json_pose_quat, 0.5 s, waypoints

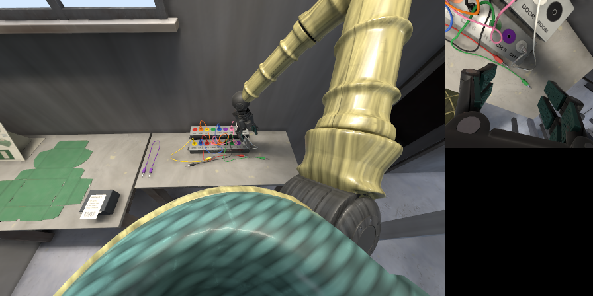R 524 -449 182, -18 -20 -96, -12 -97 22, 80. Base. Head -30 54. Camera 113 -38 836, 50 -29 -81, -51 -86 0
{"arm": {"position": [0.524, -0.449, 0.182], "rotation": [0.106, 0.988, -0.070, -0.083], "gripper": 0.080}, "base": [0.000, 0.000, 0.000], "head": [-0.531, 0.950]}

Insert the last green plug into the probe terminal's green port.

{"arm": {"position": [0.465, -0.491, 0.147], "rotation": [0.142, 0.948, 0.175, -0.223]}, "head": [-0.529, 0.948]}
